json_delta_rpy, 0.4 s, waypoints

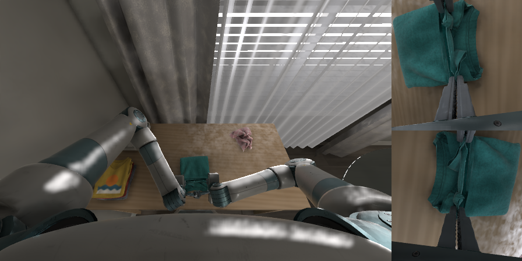R 324 -75 800, 42 8 -91, 91 1 42, 4. L 315 70 800, 42 -4 -91, -91 -6 -42, 3. Base. Head 0 54. Camera 127 -2 1590, 58 0 -82, 0 -100 0

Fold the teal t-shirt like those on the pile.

{"right": {"position": {"x": -0.1, "y": 0.2, "z": -1.7}, "rotation": {"roll": 0.0, "pitch": -0.1, "yaw": 0.0}, "grip": 0.02}, "left": {"position": {"x": 0.1, "y": 0.6, "z": -1.2}, "rotation": {"roll": 0.1, "pitch": 0.0, "yaw": 0.0}, "grip": 0.02}}
